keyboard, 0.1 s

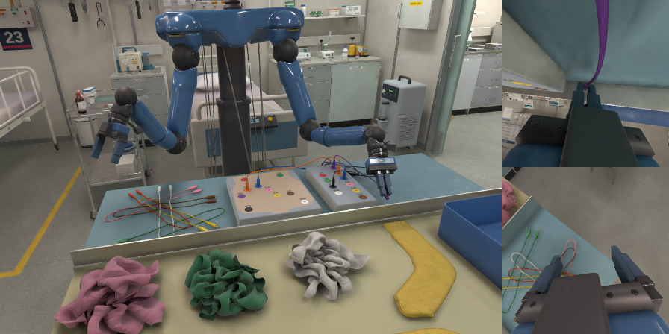R -519 443 1065, -31 80 -52, -86 0 51, 94. L 444 584 1013, 0 66 -75, 100 -3 -2, 10. Base. Camera 630, -1 42 91, 100 3 0

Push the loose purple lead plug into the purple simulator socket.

L> a9 r14 s3 i2 e3 l2 x10
